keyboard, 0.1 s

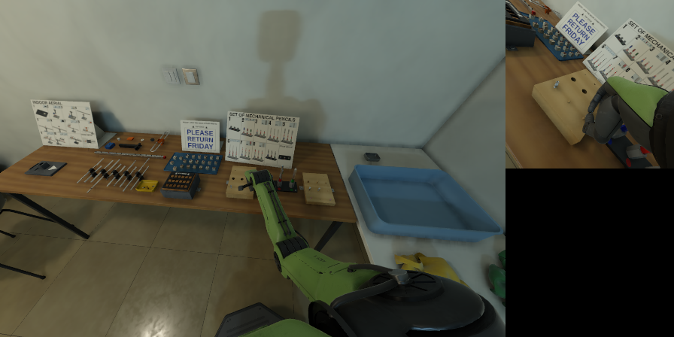R -15 677 542, -3 100 8, -26 -9 96, 0, tips 17 35 106, 19 54 107, 6 44 68, -10 41 61. Base. Head -17 45. Camera 737, 0 71 70, 100 0 0

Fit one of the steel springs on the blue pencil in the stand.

> r9
